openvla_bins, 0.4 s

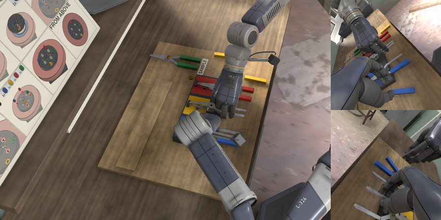R 189 7 1321, -1 62 78, -34 74 -59, 2, tips 15 38 125, 24 54 126, 6 56 125, -10 42 56, -22 41 51. L 121 93 1205, 5 63 77, -31 74 -59, 18, tips 15 -30 125, 23 -63 125, 7 -63 126, -10 -40 66, -21 -39 59. Base. Camera 1094, -5 -64 -77

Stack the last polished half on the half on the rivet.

128 134 134 127 135 136 0 128 128 128 128 128 128 128 128 128 128 128 128 128 128 128 128 128 128 128 128 128 47 128 128 128 128 128 128 128 128 128 128 128 128 128 128 128 128 128 128
